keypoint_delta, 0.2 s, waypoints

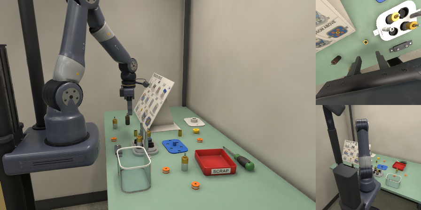R -137 321 1049, 1 100 0, 11 0 -99, 45. Base. Camera 1276, 0 27 96, 100 0 0

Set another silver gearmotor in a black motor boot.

R465500539497500502501501502 B500500500
